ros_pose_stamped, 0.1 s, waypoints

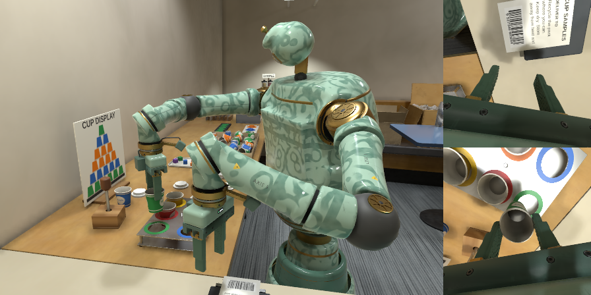R 551 6 141, -1 0 -100, -25 97 0, 48. L 472 337 132, 1 0 -100, 75 66 0, 57. Base. Camera 609 872 518, -28 -92 -28, -96 29 -1
right_pose: {position: {x: 0.5512, y: 0.0060, z: 0.1407}, orientation: {x: 0.124, y: -0.992, z: 0.001, w: 0.003}}
right_gripper: {position: 0.0483}
left_pose: {position: {x: 0.4721, y: 0.3367, z: 0.1323}, orientation: {x: 0.413, y: 0.911, z: 0.001, w: 0.002}}
left_gripper: {position: 0.0570}
base: {forward: 0.0000, left: 0.0000, turn_left: 0.000}

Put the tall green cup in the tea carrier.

right_pose: {position: {x: 0.5525, y: 0.0307, z: 0.1147}, orientation: {x: 0.124, y: -0.992, z: 0.000, w: -0.003}}
right_gripper: {position: 0.0462}
left_pose: {position: {x: 0.4723, y: 0.3366, z: 0.1330}, orientation: {x: 0.414, y: 0.910, z: -0.003, w: 0.004}}
base: {forward: 0.0006, left: 0.0002, turn_left: 0.000}
